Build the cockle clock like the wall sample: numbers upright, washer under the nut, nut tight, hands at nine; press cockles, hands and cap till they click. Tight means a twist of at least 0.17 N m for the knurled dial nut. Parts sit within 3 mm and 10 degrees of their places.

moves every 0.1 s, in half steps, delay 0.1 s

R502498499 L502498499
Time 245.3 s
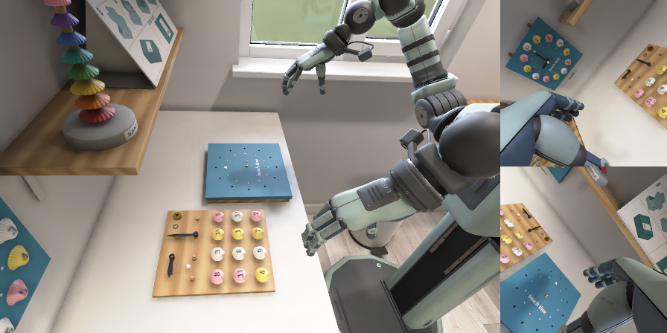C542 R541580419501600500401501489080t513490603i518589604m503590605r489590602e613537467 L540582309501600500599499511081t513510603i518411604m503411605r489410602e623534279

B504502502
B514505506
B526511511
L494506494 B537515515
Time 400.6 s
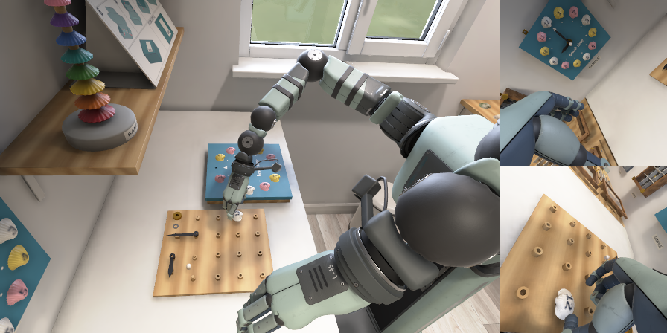C542 R501656376500600500460500408029t513511591i513568592m505537563r492534556e550574445 L517582282501600500598499520081t513510603i518411604m503411605r489410602e603534259

R500526500
R502520499
R504514499
R502506499
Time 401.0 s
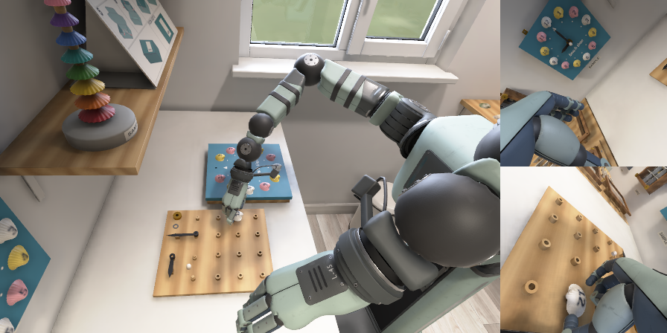C542 R501661376501600500460500408029t513511591i513568592m505537563r492534556e549576444 L517582282501600500598499520081t513510603i518411604m503411605r489410602e603534259

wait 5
R503500501
hold
hold
hold
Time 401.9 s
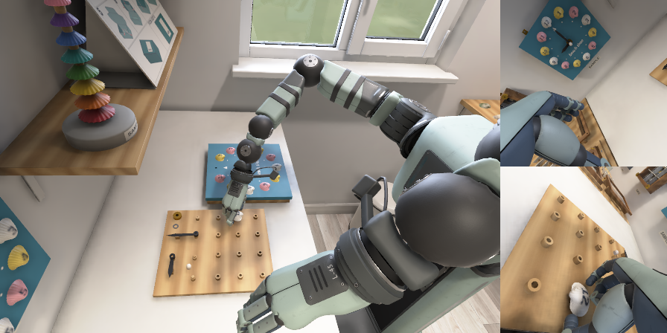C542 R501662376500600500460500408029t513511591i513568592m505537563r492534556e549576444 L517582282501600500598499520081t513510603i518411604m503411605r489410602e603534259

Rt500503500i500496500
Rt501505500i501495500
Ri501495500
Rt501504500i501495500
Ri501495500
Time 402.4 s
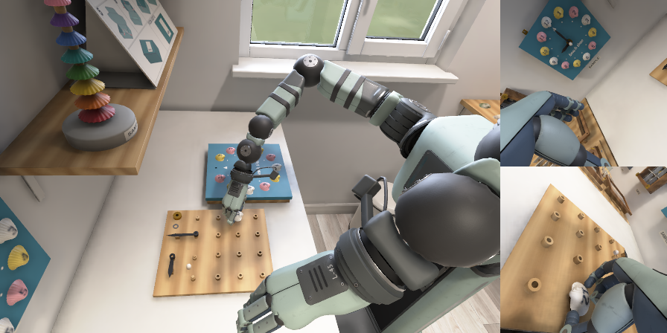C542 R501662376501600500460500408022t514515591i514562592m505537563r492534556e549576444 L517582282501600500598499520081t513510603i518411604m503411605r489410602e603534259

Rt499499500i500495500
Ri500499499
Rt500502499i500497498m500500498r500500499
R503498501t500504499m500500497r500500497
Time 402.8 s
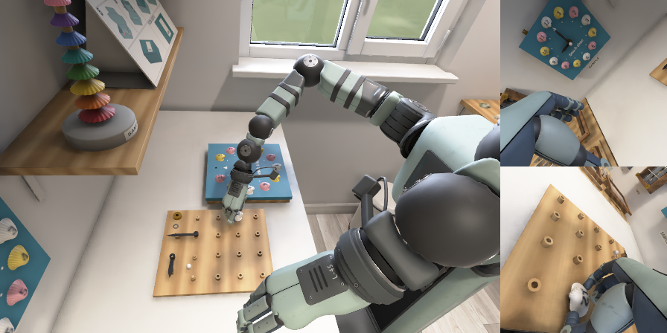C542 R501662376500600500460500408021t513515591i514560591m505537562r492534555e549576444 L517582282501600500598499520081t513510603i518411604m503411605r489410602e603534259

R503496501i501496499
R503492501m500500497
R502490499t500502500i500496500r500500498
R502482499i500495499m500500497r500500498
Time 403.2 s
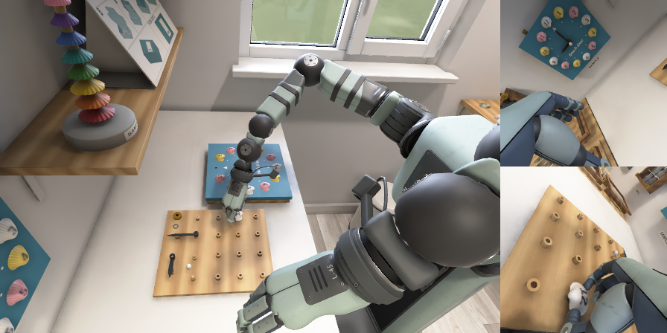C542 R501661377501600500460500408018t513517590i514559591m505537558r492534552e549575445 L517582282501600500598499520081t513510603i518411604m503411605r489410602e603534259

R502470499t501503499r500500498
R501454504i501494499m500500498r500500498
R499436511502502499500t500504499m500500498
R489436533502504499500i501494498r500501498
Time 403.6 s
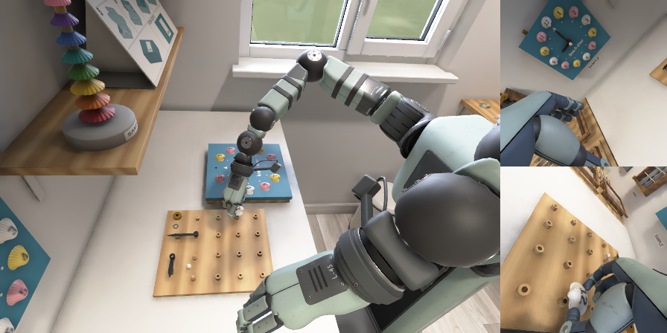C542 R501652377501600500460500409017t514518591i514558592m505537556r492534550e551571446 L517582282501600500598499520081t513510603i518411604m503411605r489410602e603534259

R474454565500504500500m500501499
R463476589500504500500e522506531
R458490601500504500500
R461498602500504500500
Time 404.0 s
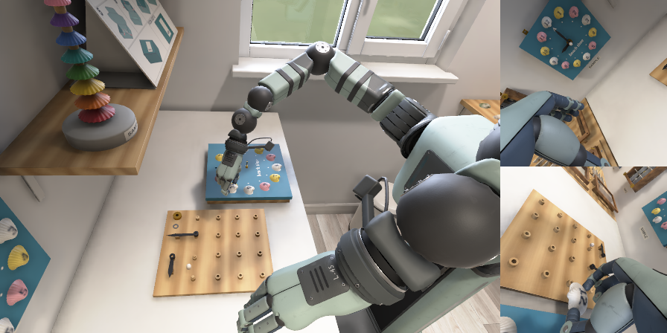C542 R494646394501600500457500410017t514518591i514558592m505538555r492535548e556570452 L517582282501600500598499520081t513510603i518411604m503411605r489410602e603534259

R460498600500504500500
R459498599501504502500
R459502599501504502500
R467514583500504500500
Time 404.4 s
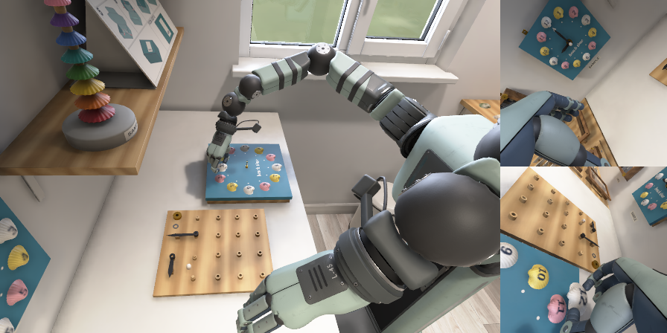C542 R485646416500600500454500411017t514518591i514558592m505538555r492535548e558571454 L517582282501600500598499520081t513510603i518411604m503411605r489410602e603534259

R478530557500504500500r500500501
R489534531502504499500m500499501
R497526509502504499500
R502514499501504502500
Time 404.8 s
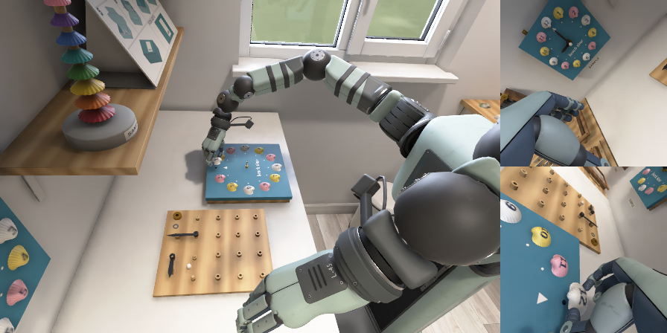C542 R482652425501600500452501412017t514518591i514558592m505537555r492535549e555575453 L517582282501600500598499520081t513510603i518411604m503411605r489410602e603534259

hold
hold
hold
hold
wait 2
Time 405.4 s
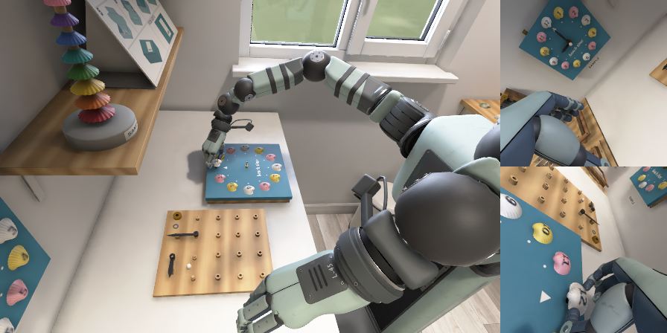C542 R482653424500600500451500413017t514518591i514558592m505537556r492535549e556576453 L517582282501600500598499520081t513510603i518411604m503411605r489410602e603534259

hold
R503496497
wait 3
R499502498502496499500
R499506496501490497500
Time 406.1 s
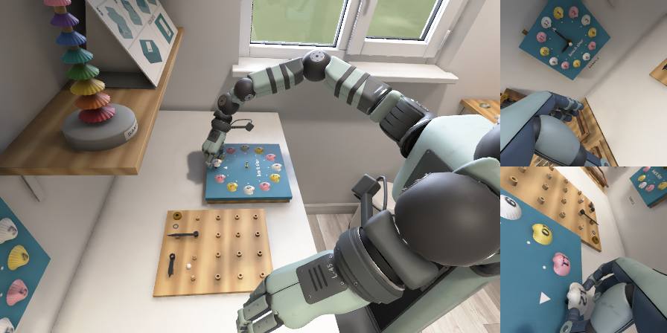C542 R482653424500600500451500413017t514518591i514558592m505537556r492535549e555576453 L517582282501600500598499520081t513510603i518411604m503411605r489410602e603534259

R499508496
R501508497
R504508499
R504508499
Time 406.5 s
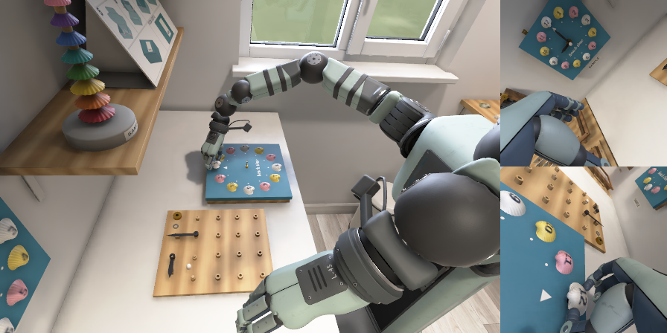C542 R481655424501600501455501411017t514518591i514558592m505537556r492535549e554577451 L517582282501600500598499520081t513510603i518411604m503411605r489410602e603534259

R502510499
R502512499
R504514499
R501508497
